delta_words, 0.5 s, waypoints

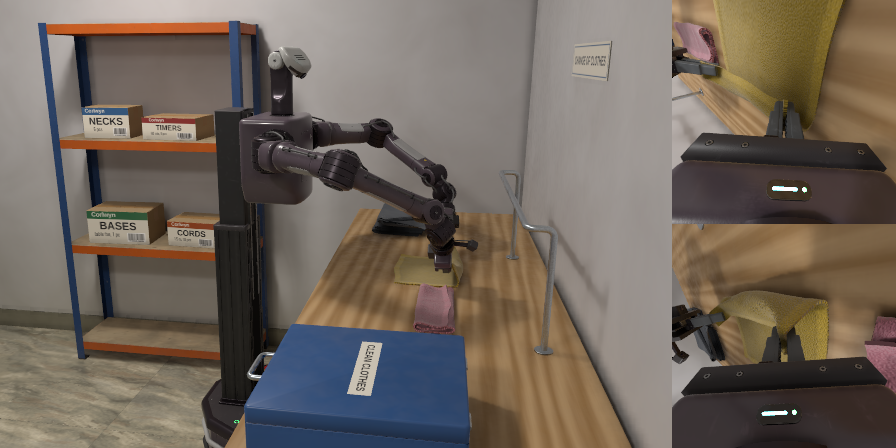R 337 622 1796, 22 74 64, -14 67 -73, 7. L 378 622 2011, -3 74 -67, 14 67 73, 3. Base. Camera 674, 0 26 97, 100 0 0

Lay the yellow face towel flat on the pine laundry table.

R left 23 down 12 away 4 tipaway 2 ccw 2 tipleft 2 close 3 L left 23 down 12 away 5 tipnear 1 cw 2 tipleft 3 close 1 B500500500
